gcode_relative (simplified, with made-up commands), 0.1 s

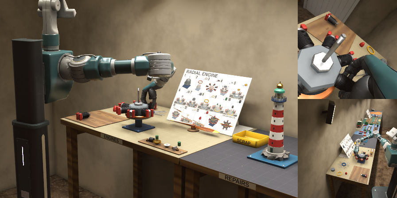R 469 -271 903, -1 1 -100, 25 97 1, 28, tips 15 24 124, 24 67 125, 6 68 125, -10 43 56, -22 41 51. Base. Camera -1440 -1361 1433, 85 48 -22, 50 -87 0

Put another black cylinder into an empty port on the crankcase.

G91 G1 X0.0 Y0.0 Z0.0 A0.0 B0.0 C0.0 S27.6
M100 (thumb) -0.6 -5.7 1.0
M100 (index) 0.5 3.0 0.5
M100 (middle) 0.0 2.5 0.5
